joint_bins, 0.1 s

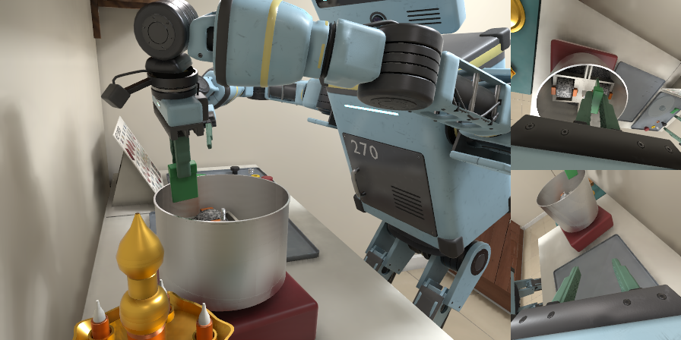R joints 128 79 -103 107 132 -57 -44, 479 -301 1042, 21 72 -66, 89 -42 -17, 58. L joints 131 9 -101 43 -59 95 -146, 625 85 1100, -10 -21 -97, 0 -98 22, 15. Torso joints 430. Base. Camera 770 636 1261, -43 -86 -28, -90 44 2

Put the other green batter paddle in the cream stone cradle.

126 138 129 128 120 123 135 134 124 131 127 135 126 122 130 1 128 128 128 128
